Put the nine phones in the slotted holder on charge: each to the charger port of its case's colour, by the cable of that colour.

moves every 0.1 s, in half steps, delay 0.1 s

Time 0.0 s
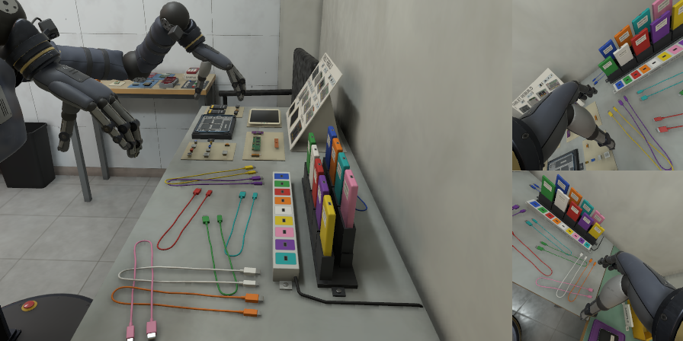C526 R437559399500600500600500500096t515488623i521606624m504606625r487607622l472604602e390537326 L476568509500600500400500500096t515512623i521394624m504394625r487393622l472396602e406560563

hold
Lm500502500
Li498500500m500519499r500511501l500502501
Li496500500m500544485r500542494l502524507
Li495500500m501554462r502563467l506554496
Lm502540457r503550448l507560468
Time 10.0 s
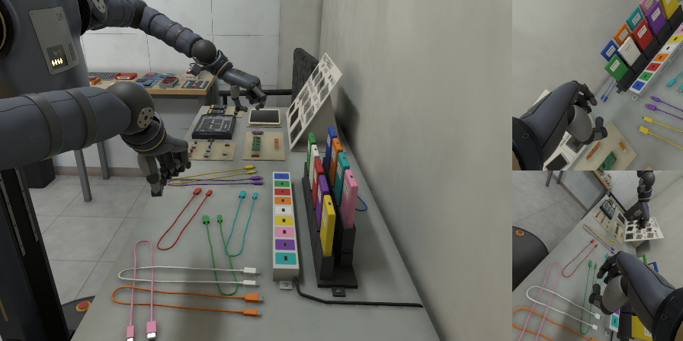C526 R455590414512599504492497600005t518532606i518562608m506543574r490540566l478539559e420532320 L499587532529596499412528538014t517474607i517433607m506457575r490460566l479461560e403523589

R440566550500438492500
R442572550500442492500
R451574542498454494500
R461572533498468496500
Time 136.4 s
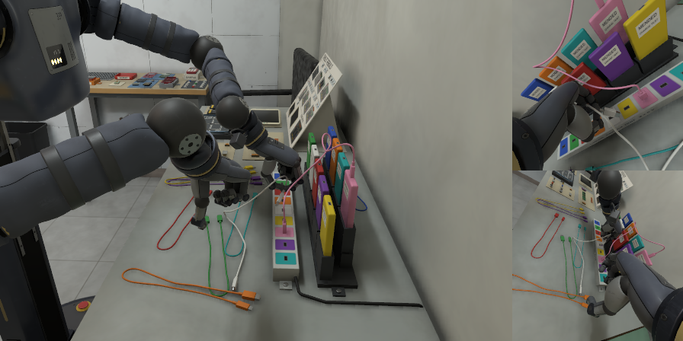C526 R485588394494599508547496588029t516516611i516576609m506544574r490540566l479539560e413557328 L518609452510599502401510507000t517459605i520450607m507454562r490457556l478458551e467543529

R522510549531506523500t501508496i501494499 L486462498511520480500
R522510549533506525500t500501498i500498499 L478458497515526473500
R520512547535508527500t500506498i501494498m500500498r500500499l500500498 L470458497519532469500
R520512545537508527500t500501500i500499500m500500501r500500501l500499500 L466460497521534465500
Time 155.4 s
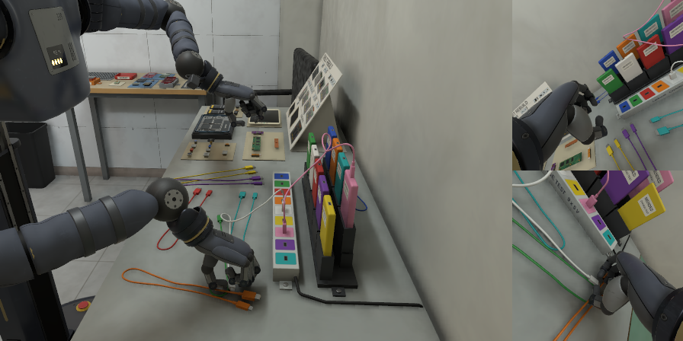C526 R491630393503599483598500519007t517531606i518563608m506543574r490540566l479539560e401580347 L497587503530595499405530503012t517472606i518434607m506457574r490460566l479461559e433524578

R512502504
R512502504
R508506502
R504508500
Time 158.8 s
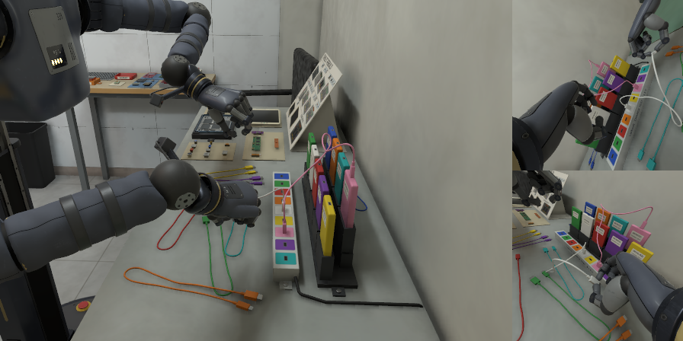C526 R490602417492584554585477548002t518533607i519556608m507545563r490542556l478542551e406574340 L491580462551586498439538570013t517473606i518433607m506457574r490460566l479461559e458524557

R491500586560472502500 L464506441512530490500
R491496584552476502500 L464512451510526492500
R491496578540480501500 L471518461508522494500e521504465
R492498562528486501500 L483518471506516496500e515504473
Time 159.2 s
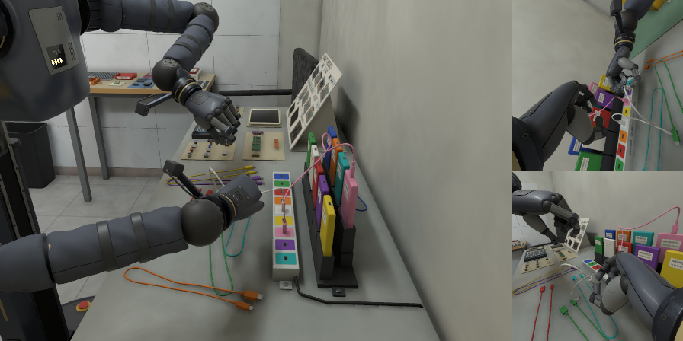C526 R488601436478557580576458550002t518533607i519556608m507545563r489542556l478542551e409585357 L485582450556582494458535583013t517473606i518433607m506457574r490460566l479461559e463525549

R495500544516492501500 L495512478504508496500e511506480
R497500522508496500500 L500506488502504498500
R498498508
hold
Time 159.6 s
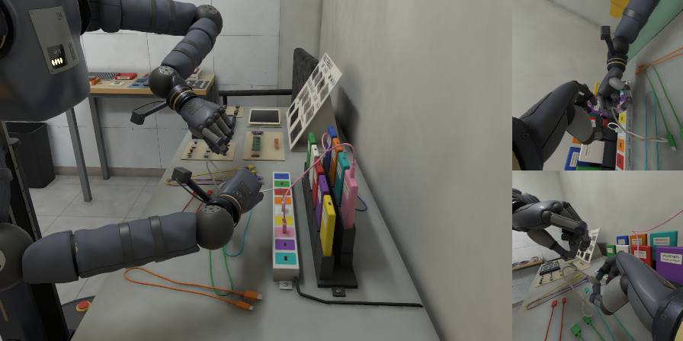C526 R487601444474547584573453549002t518533607i519556608m507545563r489542556l478542551e410587362 L483584446558581492464534587013t517473606i518433607m506457574r490460566l479461559e465526546

hold
L502516496494492502500t500496500i500504500
L506532492490486504500t500495500
L506544486490484504500i500505500
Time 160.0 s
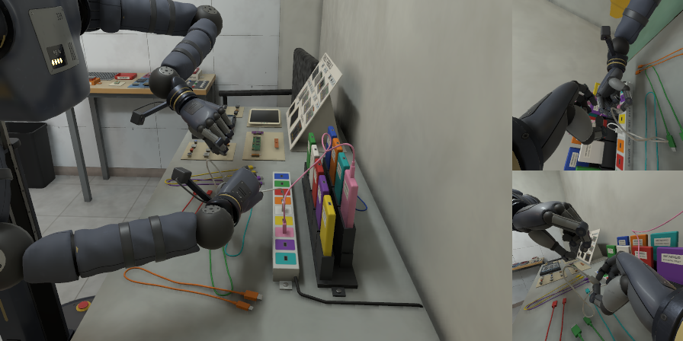C526 R487600444474548584573453549002t518533607i519556608m507545563r489542556l478542551e410587362 L483586446557582492460536585010t517471606i518435607m506457574r490460566l479461559e464530545

L505546482492486502500e501550472
L501540484494490500500t500501500i500500501e501538476
L500526488498496500500t501498498i501504498m500500499r500500499
L500512494t500499500i500501500m500500501r500500501
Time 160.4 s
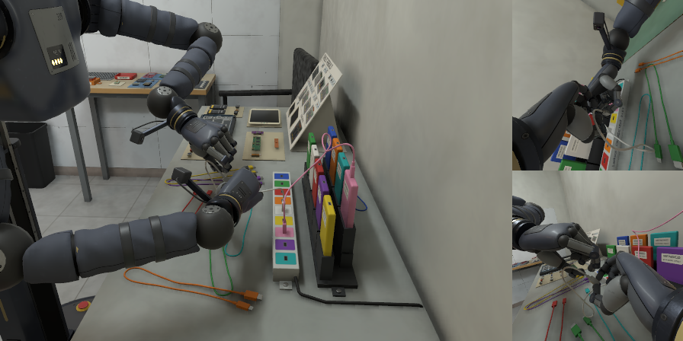C526 R487600444474548584573453549002t518533607i519556608m507545563r489542556l478542551e410587362 L484595443556582493453539579006t517468606i518438608m506457574r490460566l479461559e465538540

Lt500496499i501505498m500500499r500500499
Lt500501501i500499501m500500501r500500501
Lt500501501
L500500500t500498501i500503501
Lt500496500
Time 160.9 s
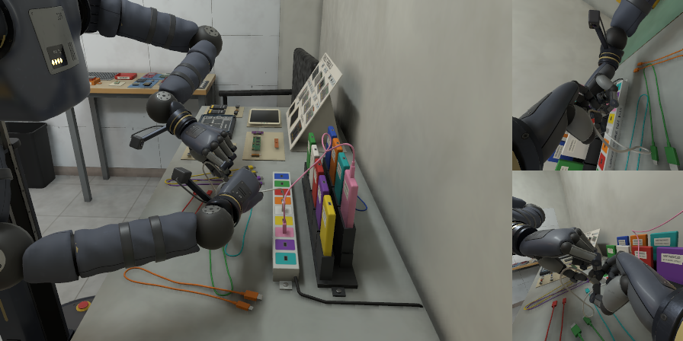C526 R487600444474548584573453549002t518533607i519556608m507545563r489542556l478542551e410587362 L485596442556582493453539579004t518467606i518440608m506457574r490460566l479461559e465539540

R500500500 L502502502t500496500i500505500
Lt500501500i501505500
Li501505500
Li500501500
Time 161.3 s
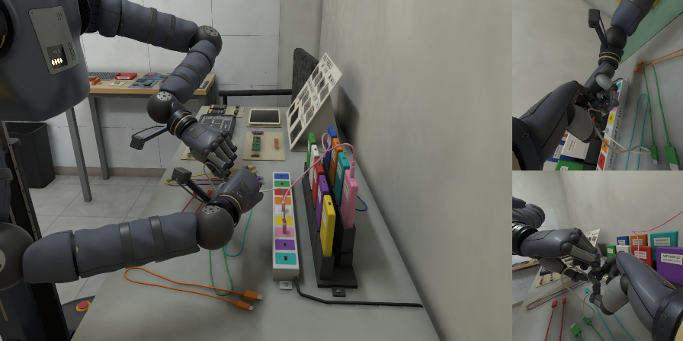C526 R487600444474548584573453549002t518533607i519556608m507545563r489542556l478542551e410587362 L485596442556582493453539579000t518465606i519446608m506457574r490460566l479461559e465539540

Lt501490495i501508495m500500498r500500498l500500499
Lt502480489i503516488m500500497r500500497l500500497
Lt503475484i505521483m500500497
Lm500500497r500500497l501500497
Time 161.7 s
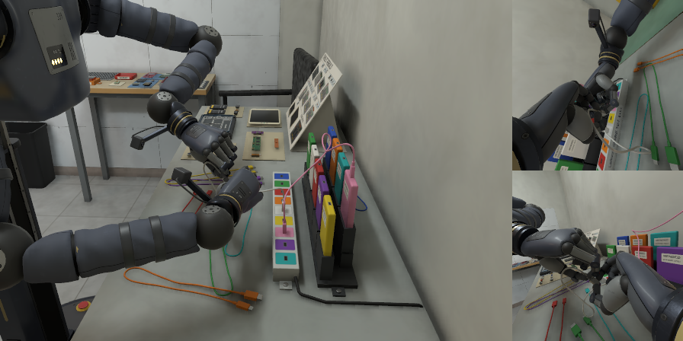C526 R487600444474548584573453550002t518533607i519556608m507545563r489542556l478542551e410587362 L485596442556582493453539579000t518463606i519447608m507457572r490460564l479461557e465539540

Rt502515491i503486491 Li505522482m500500497r500500497
Rt501505497i501495497 Lt503477483m500500497r500500497l501499498
Rt500499500i500501500 Li506523481m500500497r500500497l500500498
R502498496t500498500i500502500
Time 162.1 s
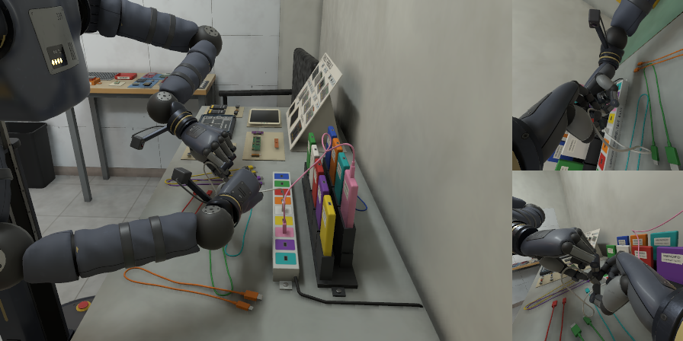C526 R487601444474548584573453550002t518533607i519556609m507545563r489542556l478542551e410587362 L485596442556582493453539579000t518462606i519447608m507457568r491460561l479460554e465539540

R504496490t500496500i500504500 L504498502t504476483m500500497r500500497l500500498
R513492474t500495500i500504500 L516488511
R521488459t499489500i498513500m500499505r500500503l501498503 L533476525i506524480m500500497r499499498
R526484447t497483504i497519500m500499506r500499504l501497504 L549464538498494504500t504476482m500499498l500499499
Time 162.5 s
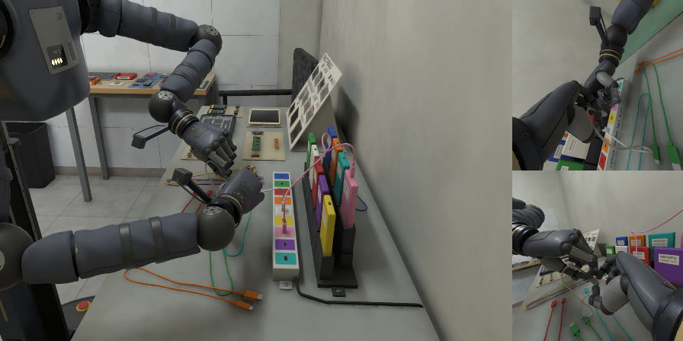C526 R489599440474548584573453549010t518528607i518561609m507545563r489542556l478542551e411586360 L487594444556582493453539579000t518462606i519447609m507457565r491460558l479460552e464536543

R528484443498498500500t497483511i497524512m500500506r500498507l500499503 L562454548496484512500e493442540
R528480441490498494500t497486512i498515511m500500506r500500504l501498503 L568448552495472520500m500499499r500499499l500499499e497436532
R524478441478496487500t498493507i499509508m500499505r500500504l501498503 L570448552491462528500e499438518
R512476438465494479500i500502502 L570452548491456532500
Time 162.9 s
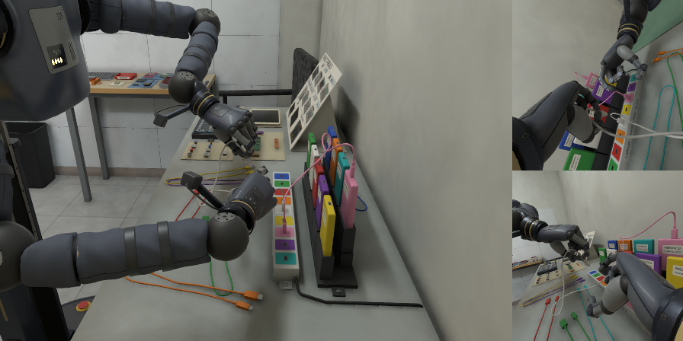C526 R494596428475553581571453553042t514508619i515586619m507544572r490541562l478539556e416581354 L500585454548588498438535570000t518462606i519447609m507456563r490459557l478459551e463524550

R500474436459492473500t500499501r500500502l500500502 L567456544491454532500r500498499l500499500
R486474438457490471500t501499501r500500502 L567464540491452534500
R476476443455490471500 L573470538489452534500
R466478445453490474500t501500500r500499501l501501501 L579478533489452534500
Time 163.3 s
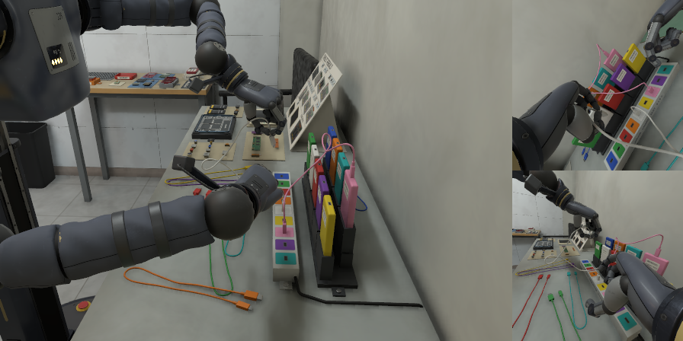C526 R494591414483578560559459570044t514506620i515587621m507543574r490541565l478538558e415571341 L514577464524597504411521541000t518462606i519447609m507455563r490457556l478458551e464516549

R460480447455490473500e485470464 L583486533491454532500e519478467
R460484451463492477500e466450445 L583496529493460528500
R465486455469494481500l500500501e468442441 L577504523495468522500
R471488461478496487500 L559516516496480514500
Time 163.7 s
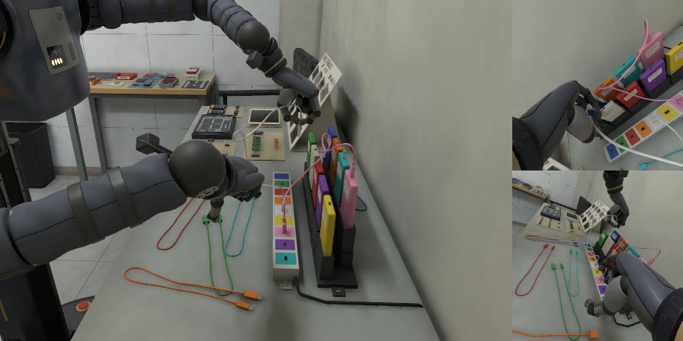C526 R487588402496595532548473583044t515507620i515587621m507543574r490540566l479539559e409560329 L531575470501600501401501510000t518462606i519447609m507455563r490457556l478458551e468513542

R479492475488496492500 L540526513498490506500
R490496488494498496500 L520526509
L506522504500500500500
R500500500 L500514500
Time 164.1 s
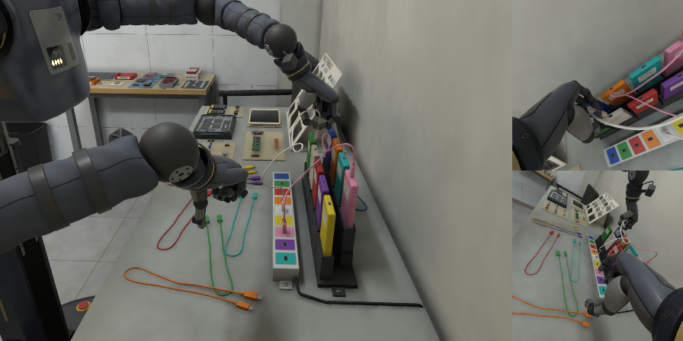C526 R483587397501597524545478587044t515507620i515587621m507543574r490540566l479539560e406557326 L538580472496600500400496504000t518462606i519447609m507455563r490457556l478458551e469516539

L500506500
L500502500
hold
hold
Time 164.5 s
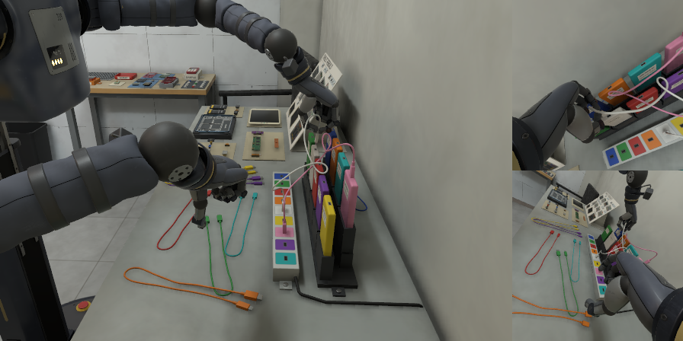C526 R483587397501597524545478587044t515507620i515587621m507543574r490540566l479539560e406557326 L538581472496600500400496504000t518462606i519447609m507455563r490457556l478458551e469517539

hold
hold
hold
hold
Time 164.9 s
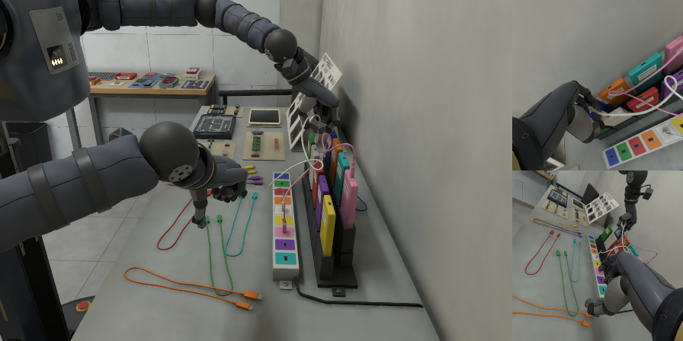C526 R483587397501597524545478587044t515507620i515587621m507543574r490540566l479539560e406557326 L538581472496600500400496504000t518462606i519447609m507455563r490457556l478458551e469517539

hold
hold
hold
hold
L498504500500498494500
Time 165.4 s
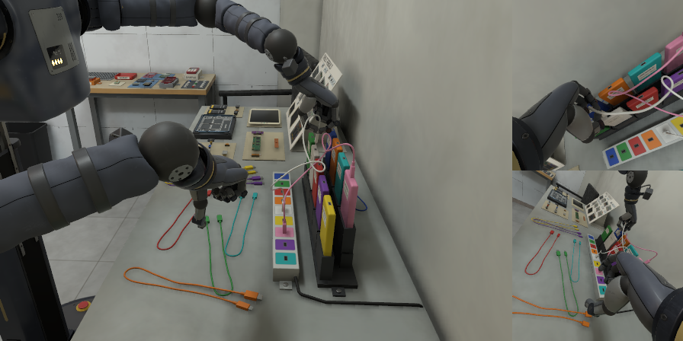C526 R483587397501597524545478587044t515507620i515587621m507543574r490540566l479539560e406557326 L538581472496600500400496504000t518462606i519447609m507455563r490457556l478458551e469517539

L496508500502496486500
L494510500501494484500
L494508498502494486500
L498508498502496490500
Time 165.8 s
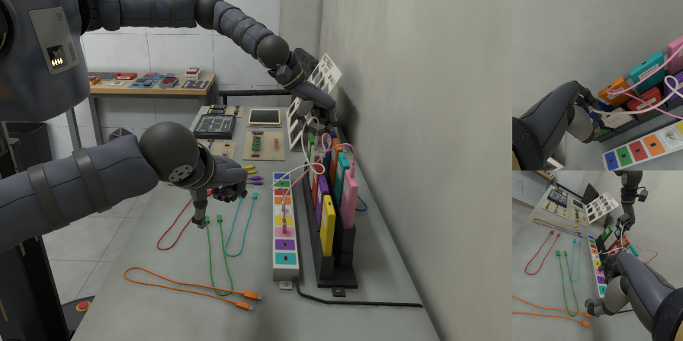C526 R483587397501597524545478587044t515507620i515587621m507543574r490540566l479539560e406557326 L537583472506600501400506500000t518462606i519447609m507455563r490457556l478458551e469518540

L500510498
L500510500
L498512500
L498516500e502500496
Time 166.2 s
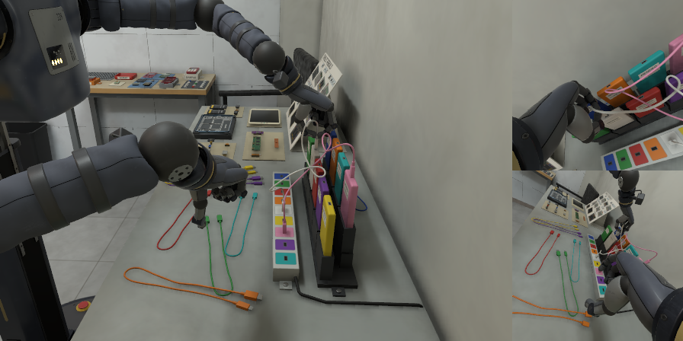C526 R483587397501597524545478587044t515507620i515587621m507543574r490540566l479539560e406557326 L538584472508600501400508499000t518462606i519447609m507455563r490457556l478458551e469519540

R500500500 L498518500
L498518502
hold
hold
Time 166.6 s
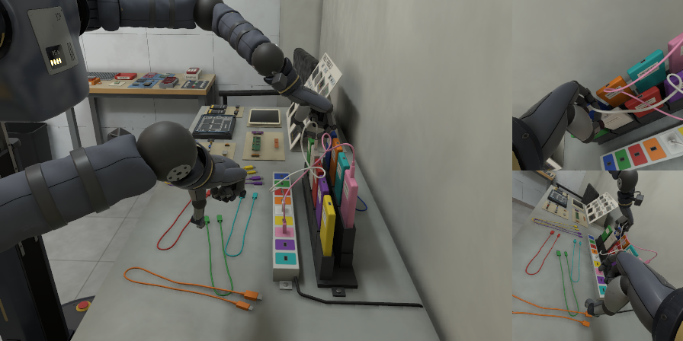C526 R483587397501597524545478587044t515507620i515587621m507543574r490540566l479539560e406557326 L537585472509600501400509499000t518462606i519447609m507455563r490457556l478458551e469519540

hold
L498520502
L498526502
hold
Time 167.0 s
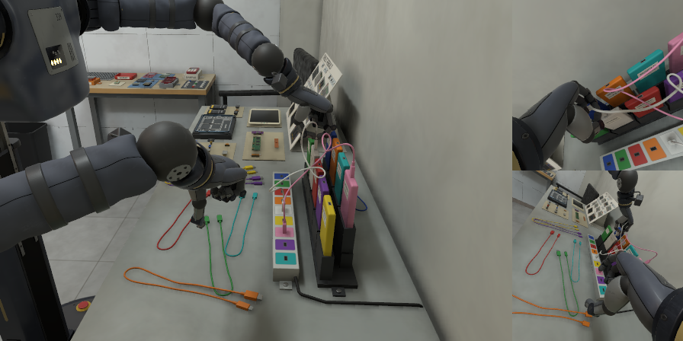C526 R483587397501597524545478587044t515507620i515587621m507543574r490540566l479539560e406557326 L537585472509600501400509499000t518462606i519447609m507455563r490457556l478458551e469519540

hold
hold
hold
R518510493496498498500t500502497i500496494 L498512502t504476483i506523481
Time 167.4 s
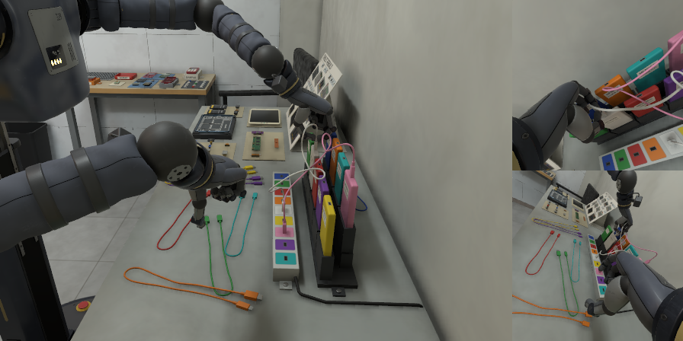C526 R483587397501597524545478587044t515507620i515587621m507543574r490540566l479539560e406557326 L537586472509600501400509499000t518462606i519447608m507455563r490457556l478458551e469520539

R534522485492496496500t501509489i501488487 L498510502t503483489i504516487m500500502r500501502l501501501
R549538480486492492500t501512487i501489488 L500510502t501497497i501501496m500501507r500501504l501503503
R555550478480488487500t501510490i501490493 L500508502t500508500i499489499m500502507r500503507l500502505
R553564478473484483500t501508496i501492499 L500504502t500511502i498487500m499500508r500502507l500501504
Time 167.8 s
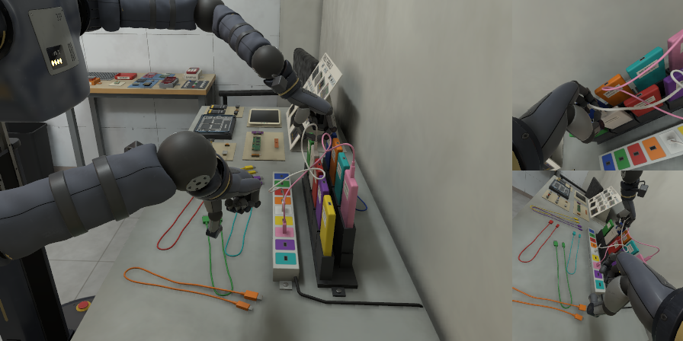C526 R492594392505599514539485591025t516518608i516574608m507543574r490540566l479539560e412560330 L537587472508600501400508499000t518462604i519444606m507457569r490459560l479460554e469520540

R545574480471484483500t502510499i501495500 L500496502t500512503i498487501m499500505r500501505
R534576487473486485500t501509500i500495500 L500484502t500505501i499495501m500500502l500500502
R522570491480490489500t500503500i500499500 L498474504m500500501r500500502
R514556494488494492500t499499499i501494498m500500499r500500499l500500499 L494464508t500499499m500500501l500500502
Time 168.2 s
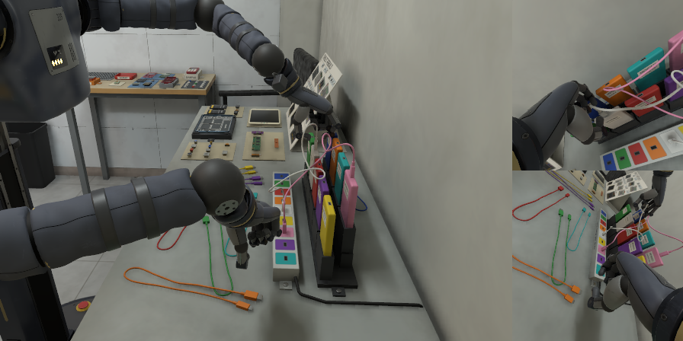C526 R500610388515599497528498596012t517528607i517567608m507543574r490540566l479539560e417564335 L537584473508600501400508500013t518473607i517433608m506457573r490460565l478460557e469518540

R508542496t500497500i500497500m500500501r501500500l501500500 L490454512i500501500
R504526498t500502500r500500501 L487444516
R502514498t501503499i501497499m499500500r500501500 L477446521i500501500l501500501e483466533
Rt501511496i502490496m500500497r500500497l500500498 L455464523500502498500e477476541
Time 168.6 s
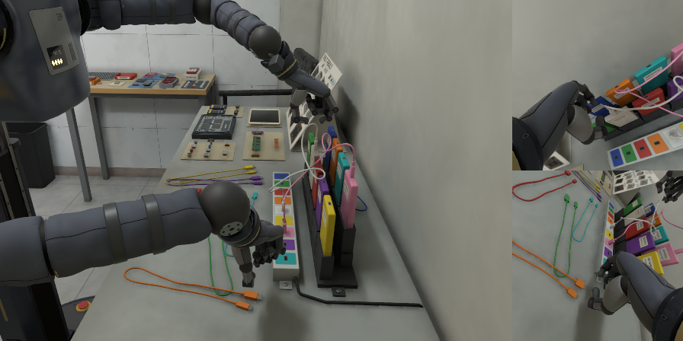C526 R502616387516599495527500596010t517528606i518564607m506543574r490540566l479539560e417566337 L534573476508600501400508500012t518472606i517433608m506457574r490460566l478460559e466513545

Rt500502499i500498499m500501500r500500499l499500500 L429486524500502496500e470488551
Rt500499501i499504502m500500501r500500501l500500501 L411496527500502492500l500501501e462502561
Rl500500501 L401494531500502488500e456500563
L399504539498502486500
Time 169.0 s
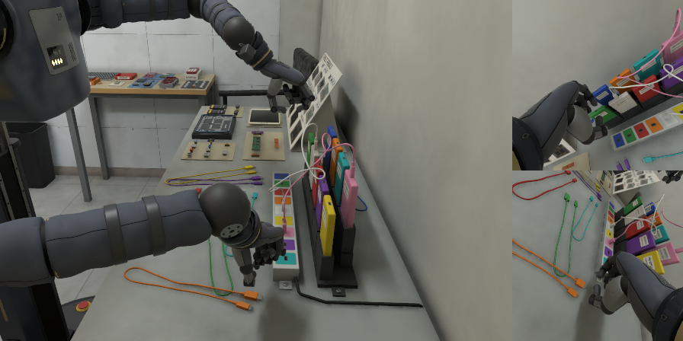C526 R502616387516599495528500596008t517530606i518563607m506543574r490540566l479539560e417565337 L517571482514599501401514501012t518472606i517434608m506457574r490460566l479461560e458512557

L403518547500502486500
L422536559500502486500
L442552566500502486500
L464558565500502490500
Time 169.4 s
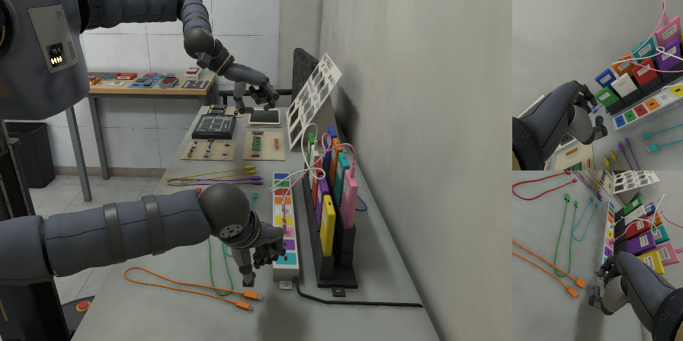C526 R502616388516599496528500596009t517530606i518564608m506543574r490540566l479539560e417565337 L500577494525597500403525502012t518472606i517434608m506457574r490460566l479461560e445518571

L480554555500502492500e445520540
L491542540500502494500e461510527
L495530526
L496514514
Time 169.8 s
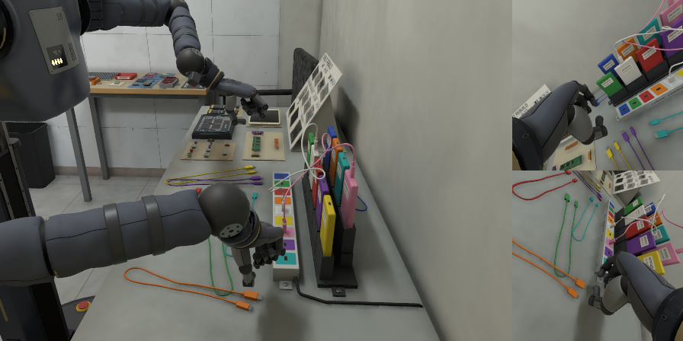C526 R502616388516599495528500596009t517530606i518564608m506543574r490540566l479539560e417566337 L498586503530595499405530504012t518472606i517434608m506457574r490460566l479461560e436521577

hold
L500500500
hold
R500504500
R500516502500498500500
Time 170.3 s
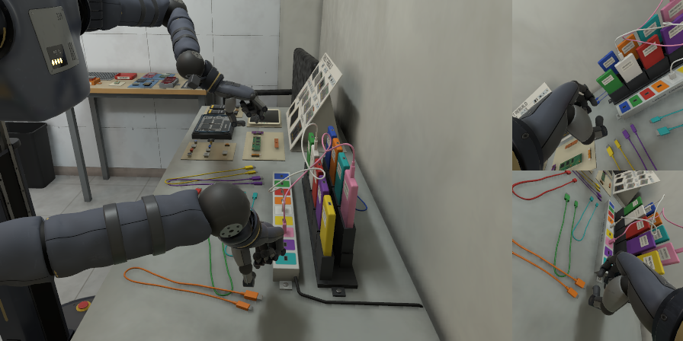C526 R502616388516599495528500596009t517530606i518564608m506543574r490540566l479539560e417566337 L497587503530596499405530503012t518472606i517434608m506457574r490460566l479461560e435521578

R500530502500496500500
R500544500500494500500
R498552500
R498550500
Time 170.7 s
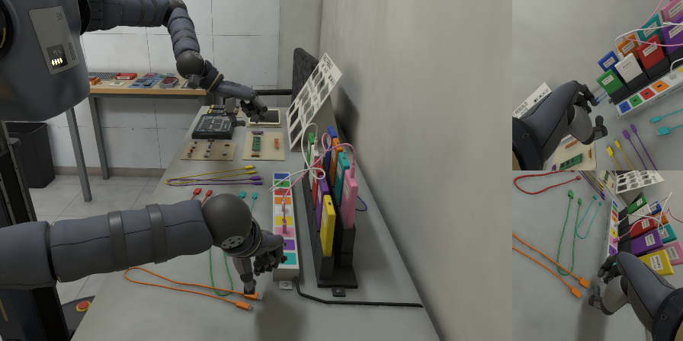C526 R502624388516599496525500597009t517530606i518564608m506543574r490540566l479539560e417569339 L497587503529596499405529503012t518472606i517434608m506457574r490460566l479461560e435521578

R498538502
R500524500498498498500
R500516500
R500512498500500500500
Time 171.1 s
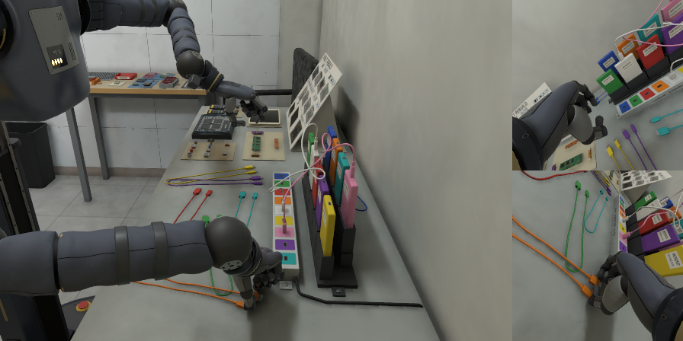C526 R502630388517598495524500597008t517531605i518564608m506543574r490540566l479539560e417570341 L497587503530596499405530503012t518472606i517434608m506457574r490460566l479461560e435521578

R498512498t501498502
hold
Rt502497503
Rt501502503i500496500 L502500500t500502500i500499499
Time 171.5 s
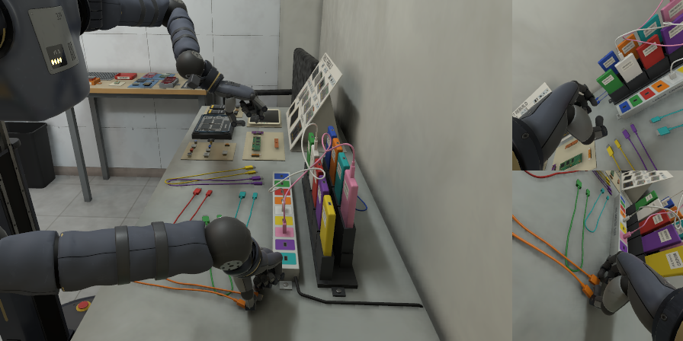C526 R502630388517598495524500597007t516531604i518564608m506543574r490540566l479539560e417570341 L497587503530596499405530503012t518472606i517434608m506457574r490460566l479461560e435521578

Rt501503502i500495500
Ri501495500 Li500499500
Rt501497501i500499499
Rt502503498i501493496m500500499r500500499l500500499
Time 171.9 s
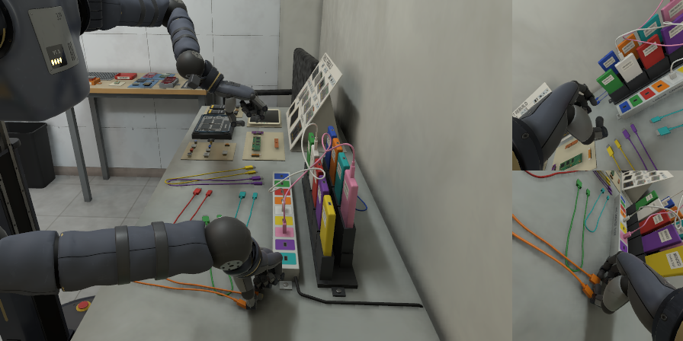C526 R502630388517598495524500597003t516534605i518561608m506543574r490540566l479539560e417570341 L497587503530596499405530503014t518474606i517433608m506457574r490460566l479461560e435521578

Rt503511495i502487492m500500497r500500497l501500497
R498508498t504516493i504483490m500500497 L500500496
R498502498m500500497r500500497l501501497 L497498484502504498500
R498492500t504516493i504482490m500500497r500500497 L495494468504508496500
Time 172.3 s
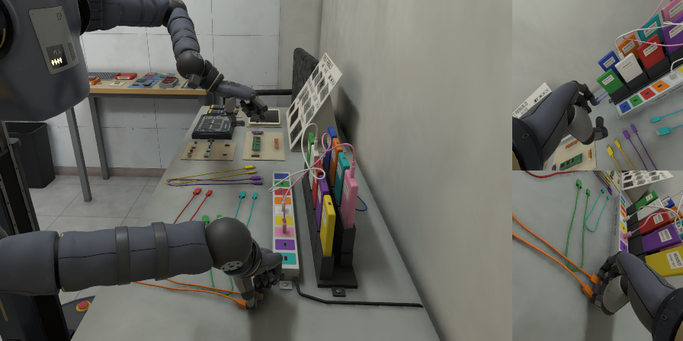C526 R502630388517598495524500597003t516534605i518561608m506543571r490540563l479539557e417570341 L497587503530595499405530504014t518474606i517432608m506457574r490460566l479461560e436522577

R498482500t504516492i504482489m500500497r500500497l500500498 L496492450506516496500
R500468498t502515492i503484491m500500497r500500497l500500498 L498490438508522494500
R502452498504500502500t500512494i502489494m500500497r500500497l500500498 L498490432510526490500e547500464
R502438500508502506500t500508496i501493496m500500497l500501498 L496490428512530490500
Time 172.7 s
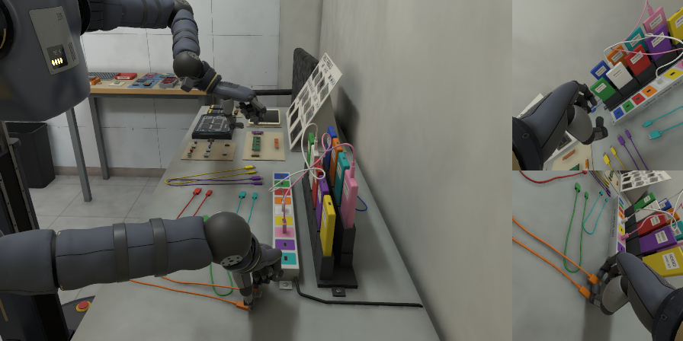C526 R501626388517598496524500597003t518533606i520559608m506543567r490540560l479540554e417568339 L497585492534594500407533517014t518474606i517432608m506457574r490460566l479461560e444523572

R500424506518506513500m500500497r500501497l500501498 L494488428514532490500
R497416516529510521500m500501498l500501498 L492488430514532488500
R491424540539514527500t501509495i501492496m500501498 L488490432514534488500
R484442563545516531500t501511494i501490495m500501499r499501499l500501499 L484492434514534488500e535492467
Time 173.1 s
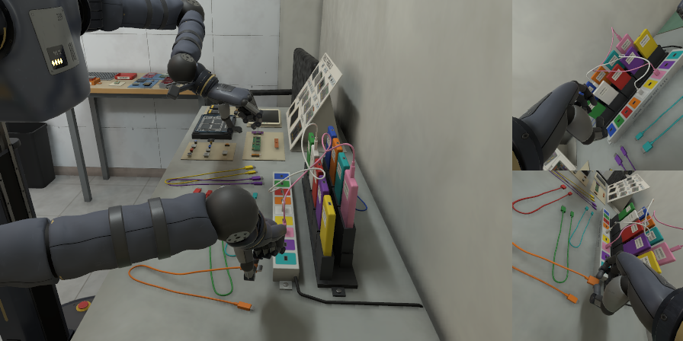C526 R501610391506599511530488595004t517533606i519560608m506544564r491541557l478541551e419566338 L496583477542591500417538541014t518474606i517432608m506457574r490460566l479461560e452523564

R481466577547516534500t502513492i502489493m500501499 L482492437514534488500e535488463
R479486581549516534500t502515491i502487492r499502499 L480490437514534488500
R477496585551518534500t502510494i502491494 L478492437514534490500
R477498585549518534500t501508496i501493496 L474494437514532490500
